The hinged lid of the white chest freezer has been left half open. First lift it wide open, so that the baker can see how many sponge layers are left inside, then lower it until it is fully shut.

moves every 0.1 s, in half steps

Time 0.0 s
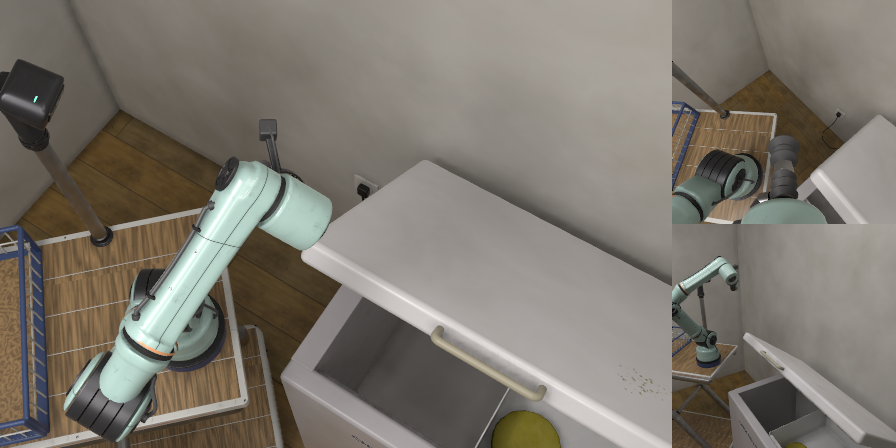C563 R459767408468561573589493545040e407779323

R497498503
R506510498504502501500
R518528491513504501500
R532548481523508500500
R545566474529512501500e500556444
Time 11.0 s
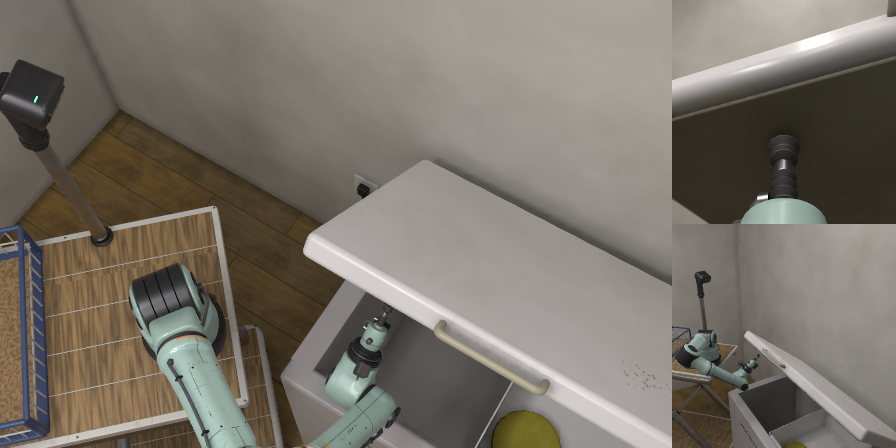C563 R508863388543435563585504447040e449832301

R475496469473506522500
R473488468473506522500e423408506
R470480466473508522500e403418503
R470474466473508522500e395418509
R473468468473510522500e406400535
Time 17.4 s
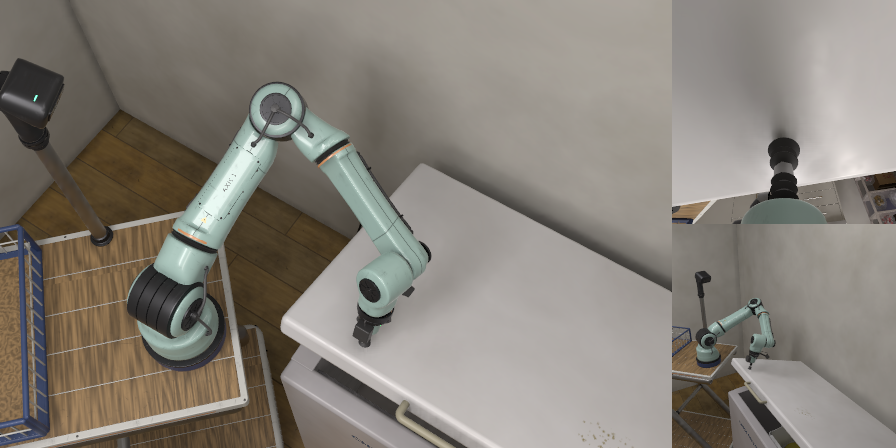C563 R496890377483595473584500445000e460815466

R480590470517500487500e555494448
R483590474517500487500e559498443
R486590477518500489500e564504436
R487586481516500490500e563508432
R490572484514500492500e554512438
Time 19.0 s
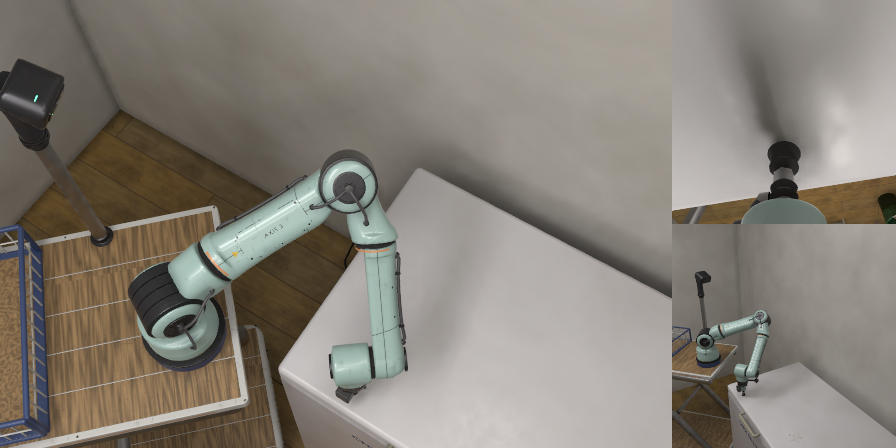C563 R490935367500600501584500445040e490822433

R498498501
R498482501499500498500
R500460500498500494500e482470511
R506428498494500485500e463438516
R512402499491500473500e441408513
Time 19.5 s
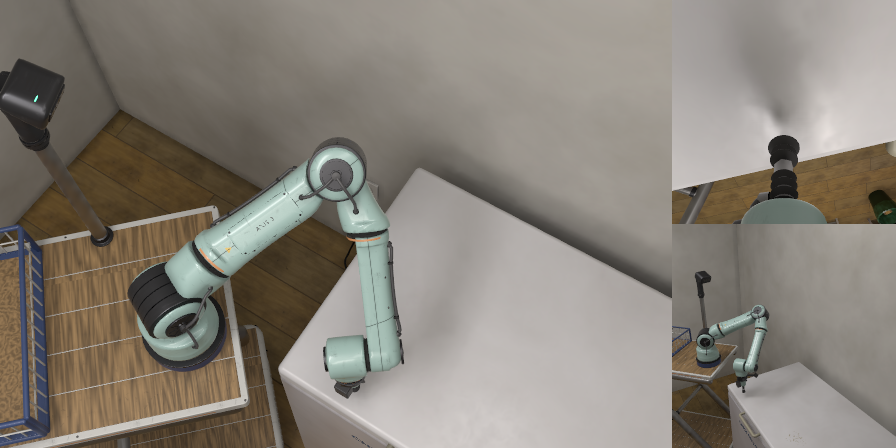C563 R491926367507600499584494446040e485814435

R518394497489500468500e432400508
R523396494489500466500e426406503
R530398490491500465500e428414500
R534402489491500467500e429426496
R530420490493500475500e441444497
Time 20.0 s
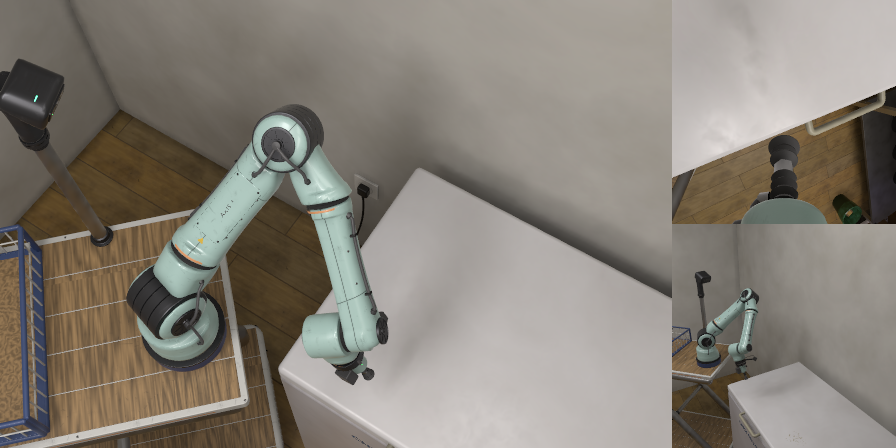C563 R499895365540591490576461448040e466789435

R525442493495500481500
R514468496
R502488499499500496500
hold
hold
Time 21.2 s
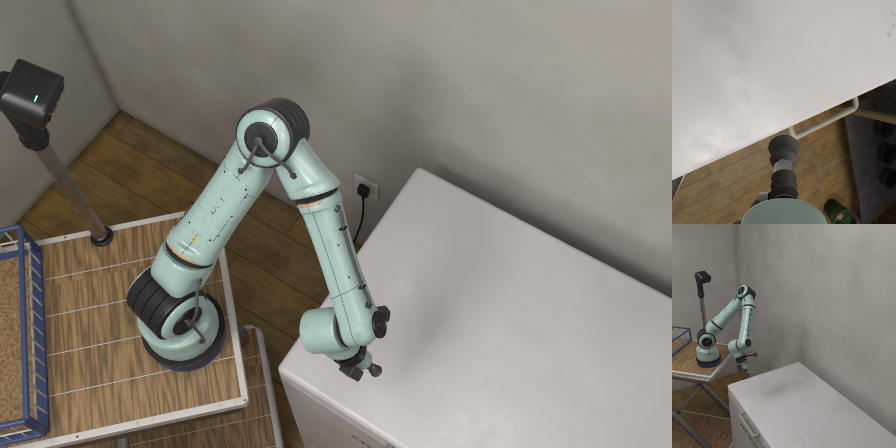C563 R502890364546588488573455448040e460783435

hold
hold
hold
hold
hold
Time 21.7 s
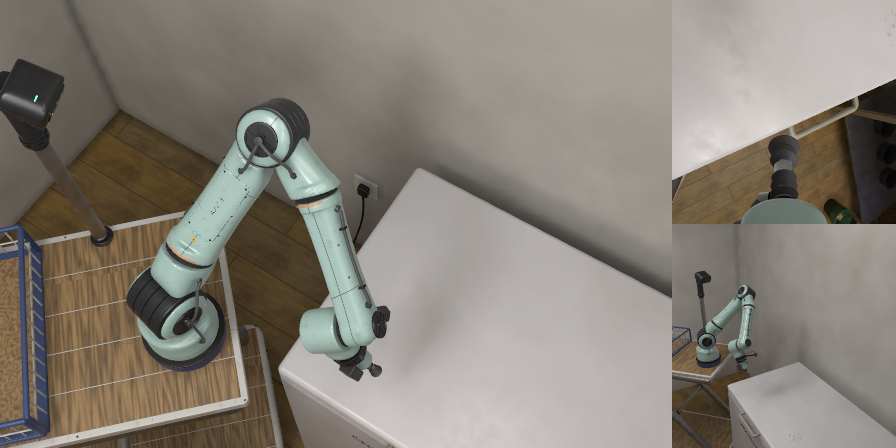C563 R502890364546588488573455448040e460783435

done
